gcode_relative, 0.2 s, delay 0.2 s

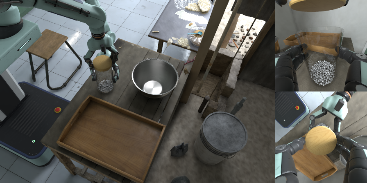R 541 260 228, 0 0 -100, 64 77 0, 90, tips 0 -59 177, 15 54 178, -15 55 178. L 544 254 99, 42 -89 -17, -91 -42 0, 88, tips 0 57 176, 15 -53 178, -15 -54 178. Camera 1003 -373 1096, -21 52 -83, 91 42 3

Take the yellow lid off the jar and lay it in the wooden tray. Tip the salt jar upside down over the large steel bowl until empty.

T1 G91 G1 X11.1 Y-34.8 Z0.2 A0.0 B-0.1 C4.5 S75.7
T2 G91 G1 X0.0 Y0.0 Z0.0 A0.0 B0.0 C0.0 S73.4
